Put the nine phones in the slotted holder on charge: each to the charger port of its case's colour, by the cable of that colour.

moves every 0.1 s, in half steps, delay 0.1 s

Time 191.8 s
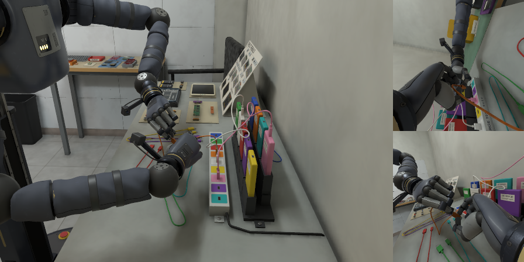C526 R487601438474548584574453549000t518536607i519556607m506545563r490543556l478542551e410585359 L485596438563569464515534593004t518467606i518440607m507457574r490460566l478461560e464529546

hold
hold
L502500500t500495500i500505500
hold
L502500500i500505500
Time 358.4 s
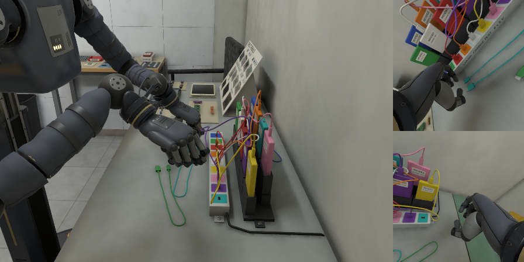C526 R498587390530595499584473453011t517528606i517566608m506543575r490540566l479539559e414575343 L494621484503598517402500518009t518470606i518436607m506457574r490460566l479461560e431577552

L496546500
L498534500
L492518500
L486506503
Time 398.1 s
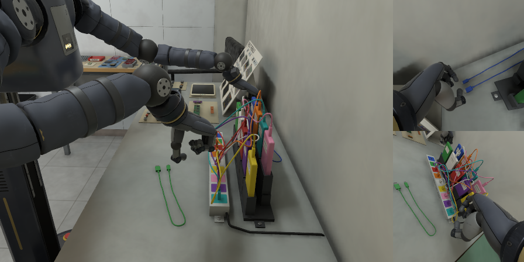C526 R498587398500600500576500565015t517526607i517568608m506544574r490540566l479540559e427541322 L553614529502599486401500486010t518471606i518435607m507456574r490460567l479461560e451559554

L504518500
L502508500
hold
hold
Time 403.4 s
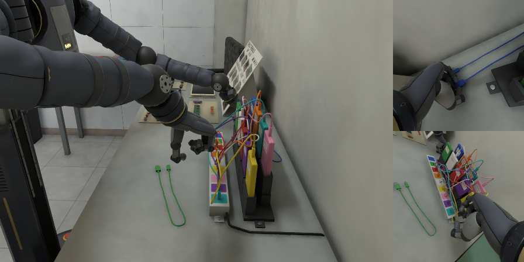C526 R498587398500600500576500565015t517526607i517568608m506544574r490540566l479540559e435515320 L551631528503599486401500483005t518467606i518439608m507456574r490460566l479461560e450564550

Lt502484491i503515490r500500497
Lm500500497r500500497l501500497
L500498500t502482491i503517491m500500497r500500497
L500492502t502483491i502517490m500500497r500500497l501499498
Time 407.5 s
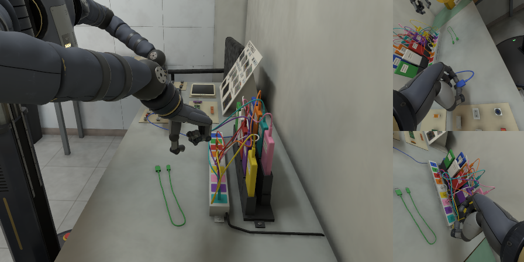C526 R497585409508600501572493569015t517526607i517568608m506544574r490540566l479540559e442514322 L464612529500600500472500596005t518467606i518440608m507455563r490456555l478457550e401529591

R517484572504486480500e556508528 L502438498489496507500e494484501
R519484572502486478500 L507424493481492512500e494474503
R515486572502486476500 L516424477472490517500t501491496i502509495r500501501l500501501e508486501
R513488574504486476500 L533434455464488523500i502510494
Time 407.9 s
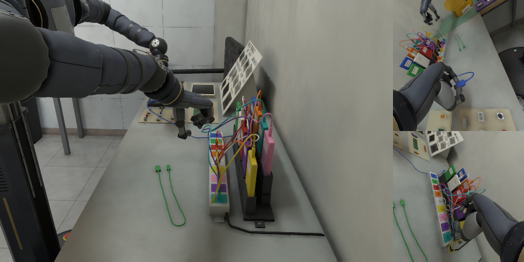C526 R501581424524597505563481575015t517526607i517568608m506544574r490540566l479540559e454516329 L466597526493599487467510594005t518467606i518440608m507455563r490457555l478458550e400525592

R507490573504486476500 L540460436457486526500t501489494i502512493
R505488573504486476500 L547486426455484528500t501488494
R499488574504486476500 L550504422455484528500
R493488574504486476500 L548512422453484528500t501492496i502509495r500499499
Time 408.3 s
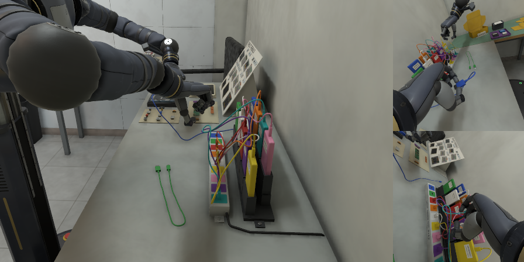C526 R503579440539591511550469581015t517526607i517568608m506544574r490540566l479540559e464522337 L475592510477587456453530583005t518467606i518440608m507455563r490457556l478458551e410538588

R485490573502486478500 L546512424453482528500
R481492572502486478500e541532552 L546514424455482528500
R473496572504486478500e537534554 L546514420457484526500e539576448
R467500569504488478500 L548514416457484524500t500492497e532584435
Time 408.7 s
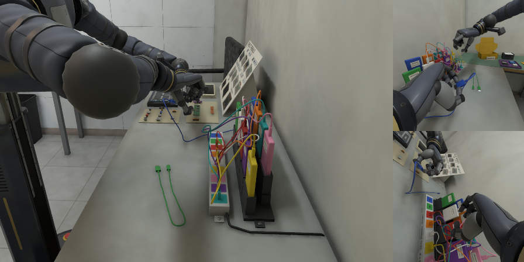C526 R500576456552584517536460584015t517526607i517568608m506544574r490540566l479540559e472529348 L484594492468561427436543564005t518467606i518440608m507455563r490456555l478458551e419556578

R460506558502488482500 L546512418462486522500t500491496e521590424
R456512540501490486500 L540512423470488519500i502510494e514584423
R463514525501492488500 L532508439479492514500t501490495i502511494e510562435
R478512518503494492500 L523506454487494509500t501489494i502512493e505544448
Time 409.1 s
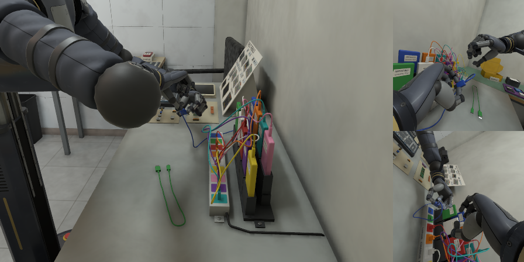C526 R492578466560577522525456586015t517526607i517568608m506544574r490540566l479540559e476537356 L493595476468537413425546548005t517467606i519440608m507455563r490456555l478458551e423572562

R493508513502498496500 L515504473494496503500t502488494e501528468
R497506508500500498500 L505502488t501492496i501509495e499512486
hold
hold
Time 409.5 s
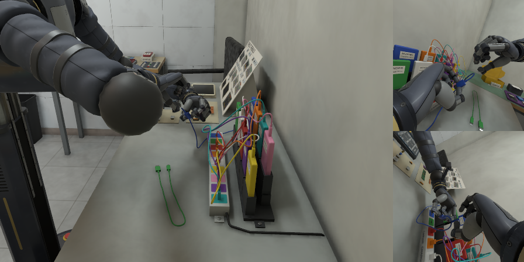C526 R491579468561576523523455586015t517526607i517568608m506544574r490540566l479540559e476539358 L495595472469534411424547545005t517467606i518440608m507455563r490456555l478458551e423576558

hold
hold
R510512505500492502500t500503500i500495500
R517526512501484506500t501504500i501495500
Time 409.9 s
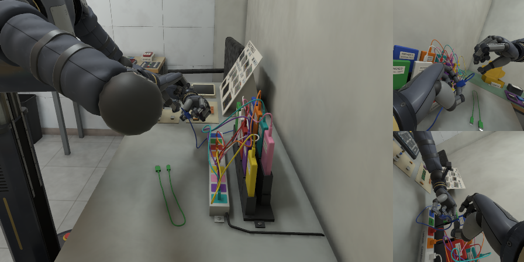C526 R491580468560576524522455587014t517526607i517567608m506544574r490540566l479540559e476539358 L495595472469534411424547545005t517467606i518440608m507455563r490456555l478458551e423576558

R519538516501482506500i501495500
R512544519501484506500t500503500
R504538518500490504500
R498528516t500502500
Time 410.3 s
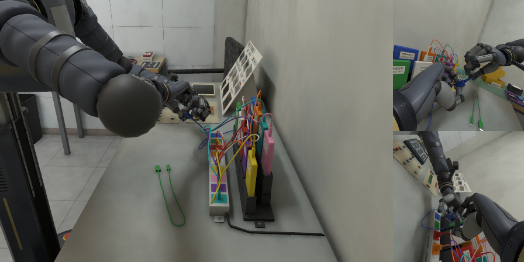C526 R494589472554578531514455588007t517531607i518562608m506544574r490540566l479540559e476541358 L495595473469534411424547545005t517467606i518440608m507455563r490456555l478458551e423576558

R499514510t500502498i500495498m500500499r500500499
Rt501501500i500499500m499500500r501500500 Lt502490495i502511495
R500500500t501503498i501496498m500500499r500500499 Lt502488494i502512493
Rt501501501i500502501m500500501r500500501 Lt502491496i502509495
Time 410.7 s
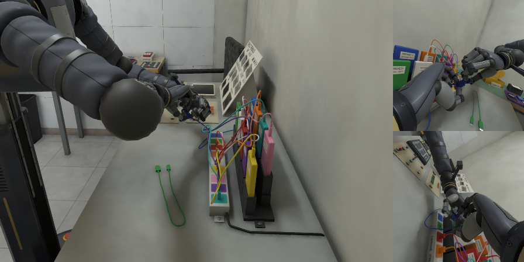C526 R494590473554578531514455588005t518532606i518560607m506544574r490540566l479540559e476542359 L495595473469534411424547545005t517467606i518440608m507455563r490456555l478458551e423576558

Rt500501501
Ri499503501
Ri499501500
Rr500500499
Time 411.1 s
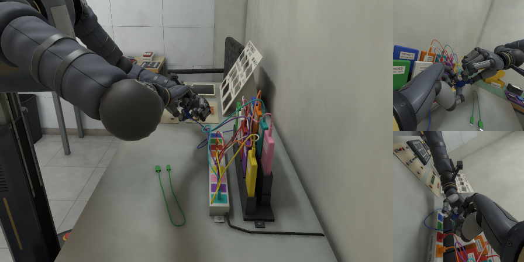C526 R494590473554578531514455588005t518532606i518562608m506544574r490540567l479540559e476542359 L495595473469534411424547545005t517467606i519440608m507455563r490456555l478458551e423576558

Ri500499500
hold
Rt500505500i501495500
R498502504i501495500
R495504506t500504500i500497500
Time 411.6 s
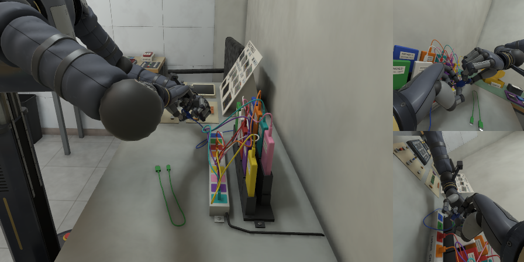C526 R494590473554578531514455588003t517534607i518560608m506544574r490540566l479540559e476543359 L495595472469534411424547545005t517467606i519440608m507455563r490456555l478458551e423576558

Ri500500499
Rt501504496i501493496m500500499 Lt502490496i501510495
Rt502512492i503485491m500500497r500500497l500500498 Lt502488495i502512494
Rt502516490i504482489 Lt502490496i502510495
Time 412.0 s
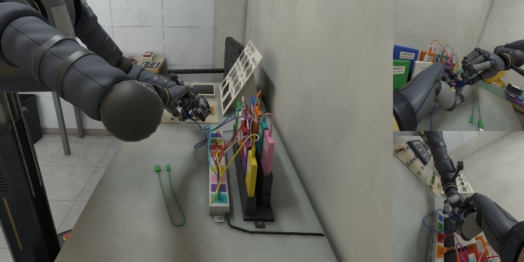C526 R493591474554578531514455588000t518536606i518557607m506544574r490540566l479540559e476543360 L495595472469534411424547545005t517467606i518440608m507455563r490456555l478458551e423576558

Ri503485491m500500497r500500497l501500497 Lt502491496i502509496
Rt502515491m500500497r500500497 Li501509495
Rt502516490i503484490m500500497r500500497l501500498
Rt502517489i504483489m500500497r500500497l500500498 Lt501494497i500506497
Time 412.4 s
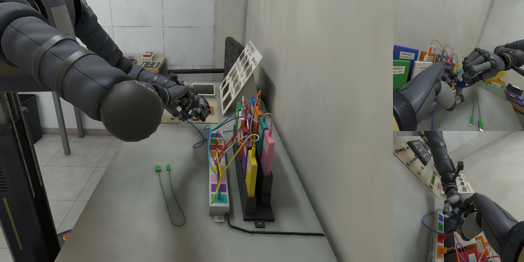C526 R493591474554578531514455588000t518538605i519554607m506544570r490540562l479540556e476543360 L495595472469534411424547545005t517467606i519440608m507455563r490456555l478458551e423576558

Rm500500497r500500497l500500498 Lt500499499i500501499
L500498500t500501500i501499500
Rt502518488i504482488m500500497r500501498l500501498 L502498504t501503500i501498500
Rm500500497 L507498513t500504501i500497500
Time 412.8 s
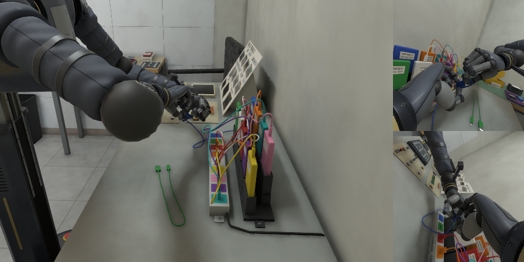C526 R493591474554578531514455588000t518538606i519554608m507544566r490540559l479540553e476543360 L495595473469534411424547545006t516468606i519439609m507455563r490456555l478458551e423576558

Rt502514492i503486492m500500497r500501498l500501498 L517496532t500506500i499494500m500500501r500501501l500500501
R501502506t501512493i502488493m500501498 L525494549t499512500i498487499m500501505r500502504l501501504
R510510523502504502500r499501499l500501499e512506525 L532490559t498517507i497481506m500502507r500504505l500501503
R518516538503510506500i502488492 L534490566502500498500t498518513i498484511m500502508r500502506l501502505
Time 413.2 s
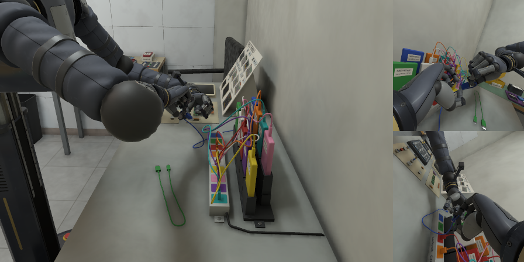C526 R493591475554578531514455588000t518538606i520553608m507544563r491541557l479541551e477544362 L499594480469534411424547545021t516478607i517429609m507456566r490458558l478459553e425574560

R524518547506524517500 L533488570511502495500t499512511m499500506l500500503
R524518547509540529500t502513493r500502499 L527486575523504490500t499505506i500494506r500500502l500500503
R520516544511548535500i502488492 L514482584534504485500t499502502m500499502r500500502l500500502e509442551
R520514540513552535500t503516491i503486490 L499482592542506480500t500501501i499498501r500500502
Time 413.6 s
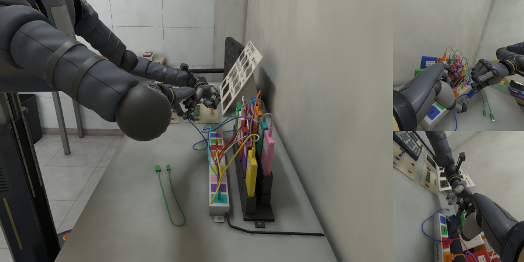C526 R498596484547585524540455580000t517538607i520553608m507545563r490543556l478542551e479552376 L506592495470546416427545551043t514493620i516413621m506456573r490460563l478460557e429566566

R520512538512554537500t503518489i503483488e497538574 L483484591546506478500t501501500m500500501r500500502
R521514536512554537500t503520486i504481486e495534576 L474486584550508479500r500500502l501500501
R525514533512554537500t503518488i504483488e491530573 L468486579550508477500
R530518527512554537500t503515491i503486490m500501499 L466488577550508477500
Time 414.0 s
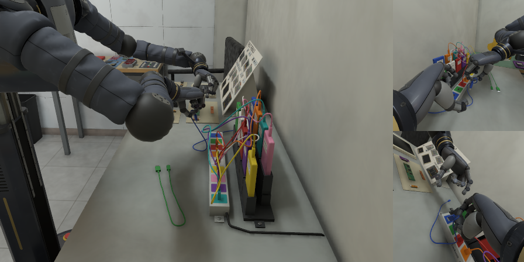C526 R502599492530594517578465553000t517538607i519553609m507545563r490543556l478542551e477559391 L502590515476576439436535569044t515494620i515413621m506456574r490460566l478460559e423552579

R538518520513552535500t502513493i502488492 L464490577550508479500l500501501
R543522512511548533500t502514492i503487491 L464490579548506479500
R546524504509540527500t502513492i502488492m500500501 L464490581548506479500
R546524500506528519500 L464490581544508480500
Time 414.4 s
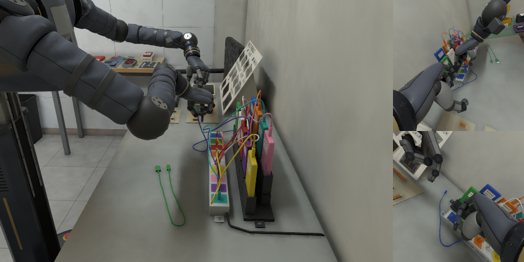C526 R510604496511598518597486518000t517538607i519553609m507546562r490543556l478542551e474564402 L495588534488595472444517581045t515494620i515413621m506456574r490460566l479461560e412538588

R542524498503514508500e503496514 L467492575538506484500
R536522498 L472494566529504487500
R526518499 L479496550519502492500
R514514499 L487496533510502497500
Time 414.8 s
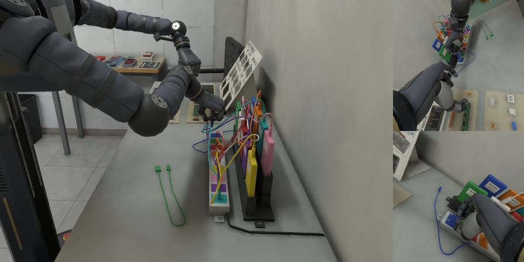C526 R518609496507598519599492508000t517538607i520553609m507546563r490543556l478542551e474563404 L489587550499600497449502586045t515494620i515413621m506456574r490460566l478461560e403527591

R508508501 L494498516
R504504500
R502502498 L500500500500500500500
hold
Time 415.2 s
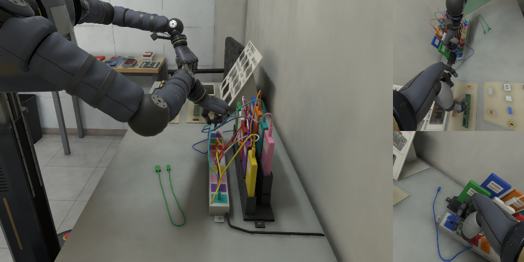C526 R519611496507598519599491508000t517538607i520553609m507546563r490543556l478542551e474564404 L488587553500600500449500586045t515494620i515413621m506456574r490460566l478461560e402526591

hold
hold
R500494500498498500500 Lt500497496i500506491
R498484500496494498500 L500500496498500500500t501488487i501512487
R494474501495488491500 L506500478492498503500t501488487i501511489
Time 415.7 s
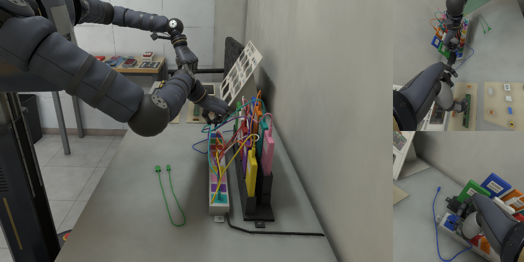C526 R519610495507598519599491509000t517538607i520553609m507546563r490543556l478542551e475563404 L488587553500600500449500586039t515491618i515418616m506456574r490460566l478461560e402526591

R488466499493484487500 L512500457481498508500t501490491i502510495
R480456498490474483500 L520502438468496515500t501493497
R470450499486466477500 L525502428458494520500t501497500i501505500
R462446498481458470500e523464472 L528504422448494523500e546558478
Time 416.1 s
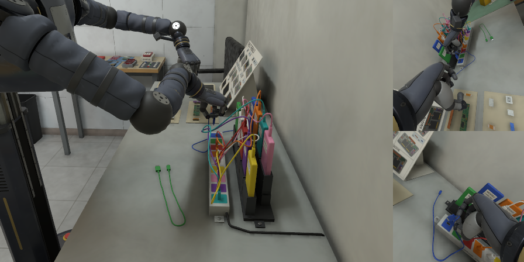C526 R516602495515598514595482525000t517538607i520553609m507546563r490543556l478542551e477559400 L491587542492598483447511584020t517478606i517430608m506456574r490460566l478461560e409535589

R458448498479452468500e525458470 L526506422441492526500t500499500i500501500
R456450496479450468500t503515491i503485490e523458470 L525506424439492526500
R450456495479452468500t503518489i503483488e521460472 L523508424439492526500t500500499i500502499
R445464491479452466500t503520486i504481485 L522512422441492528500t500495498i501506497m500500498r500499498l501499498
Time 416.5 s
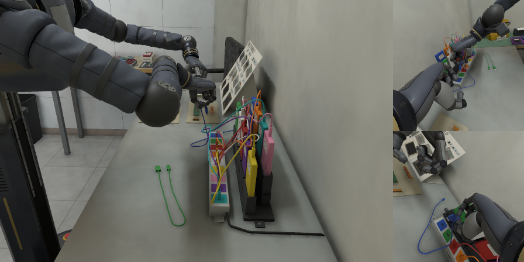C526 R508591494535593508574468559000t517538607i519552609m507546563r490543556l478542551e482551394 L496587525477579443438533571018t517477607i517431608m506456574r490460566l478461560e418549582

R439476488479452468500t504522484i505480483 L518514419441492526500t500498499i500502499m500501500r500499500l500500499
R441498484481458472500t505524482i506478481 L510518421450492523500t500499501i499498501m500500501
R447518483484466476500 L499520426460494518500t500501501r500500501l500500501e499570446
R459526484489474485500t504520486i505481485m500500499l500500499 L493518443473496513500e489562453
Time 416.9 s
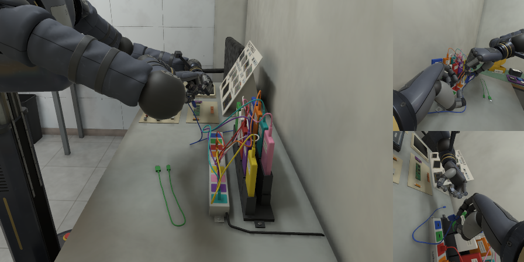C526 R496587492553585509543465583000t517539607i519553609m507546563r490543556l478542551e484547389 L498589507469546417427545552015t517474606i517433607m506457574r490459566l478461559e422565570

R471522489493484491500t503516490i504485489m500500498r500501498l500501499 L490516461483496508500i500499500e484548462
R486514495496492496500t502513492i503487491m500500499r500501499 L494508481492498503500
L497502494
Rm500500501r500500501l500499501
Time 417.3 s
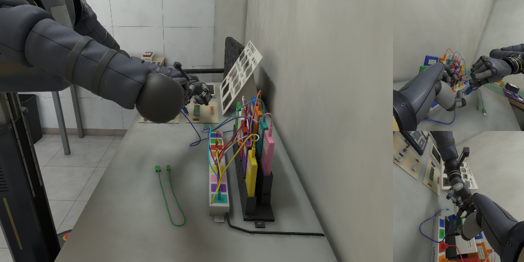C526 R491591490557581511531466589000t517538607i519552609m507546561r490544555l478543550e483547387 L497591499468534411424547545016t517475606i517431608m506456575r490459566l479461560e420571565

hold
hold
L499502494505510507500
L499506486513520513500
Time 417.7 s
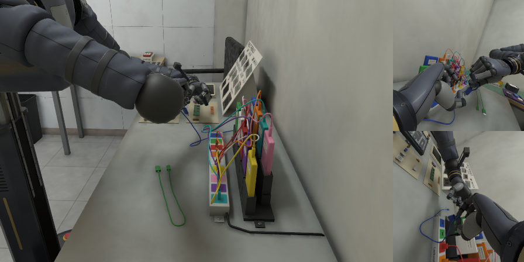C526 R492591490557582511531466589000t517538607i519552609m507545562r490544556l478542551e483547387 L496592499466535413425545548016t517475606i517431608m506456575r490459566l479461560e421570565

L502508480518530520500
L500510478522538526500
L500510478523542528500
L496510476524540524500
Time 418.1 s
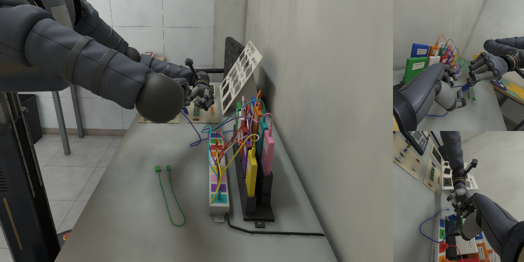C526 R492591490557582511531466589000t517538607i519552609m507545562r490544556l478542551e483547387 L495594495439538431434524571016t517475606i517431608m506456575r490459566l479461560e435566561

L487512473517526516500
L479516472
L476514478
L481510486500500500500
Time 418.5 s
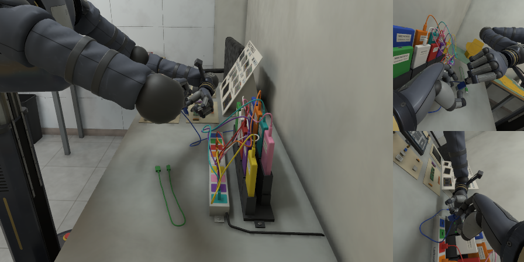C526 R492591490557582511531466589000t517538607i519552609m507545562r490544556l478542551e483547387 L491597490428538441441514580016t517475606i517431608m506456575r490459566l479461560e439566558

L491504493
hold
hold
hold
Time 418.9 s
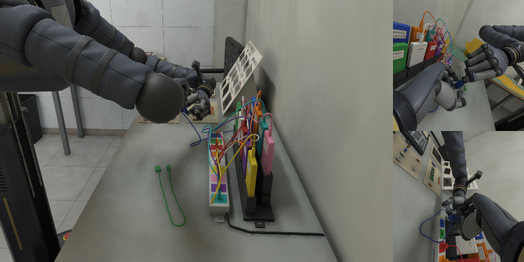C526 R492591490557582511531466589000t517538607i519552609m507545562r490544556l478542551e483547387 L490598489428537441442514580016t517475606i517431608m506456575r490459566l479461560e438567558

Lt501496500i501504500
L500498498t501495500i501505500
Li500505500
L500500498i500505500
Lt500499500i500505500
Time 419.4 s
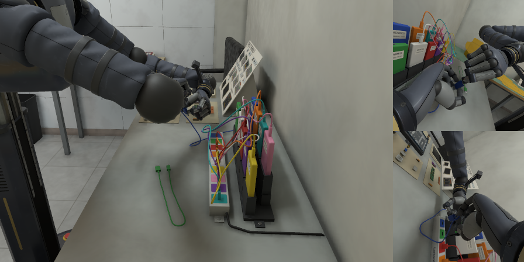C526 R492591490557582511531466589000t517538607i519552609m507545562r490544556l478542551e483547387 L490597489428537441442514580009t518470606i518437608m506456574r490459566l479461560e439567558

Lt500498500i501505500
Lt500497500i501505500
Lt500496500i500500499
Rr500499500 Lt501495497i501506496m500500499r500500499l500500499
